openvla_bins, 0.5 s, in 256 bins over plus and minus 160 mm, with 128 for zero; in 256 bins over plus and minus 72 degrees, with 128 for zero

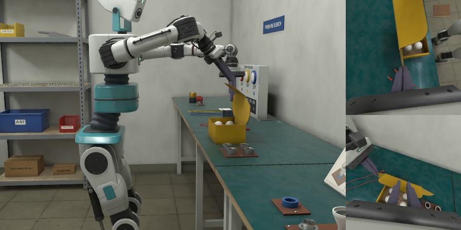R 274 -173 1764, 62 73 30, 29 14 -95, 21. L 312 -85 1952, 2 99 -11, -100 1 -7, 2. Base. Camera 393, 0 -99 -15

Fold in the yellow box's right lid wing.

137 127 92 120 98 130 52 128 128 128 128 128 128 0 128 128 128
